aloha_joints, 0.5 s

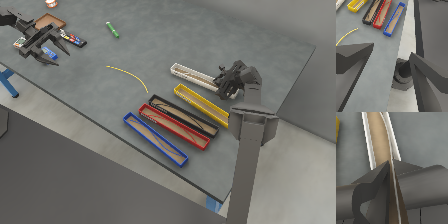R joints 14 49 68 53 47 72, 625 -205 27, 24 67 -70, 97 -11 23, 5. L joints 12 -4 120 61 69 72, 354 239 217, -5 -83 -56, -100 5 1, 50. Camera -56 -451 850, 47 34 -81, 48 -87 -9
[0.203, -0.062, 2.090, 1.071, 1.209, 1.264, 0.76, 0.245, 0.863, 1.192, 0.930, 0.827, 1.264, 0.08]

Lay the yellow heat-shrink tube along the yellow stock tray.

[0.203, -0.063, 2.090, 1.071, 1.209, 1.264, 0.76, 0.227, 0.776, 1.198, 0.898, 0.906, 1.329, 0.08]
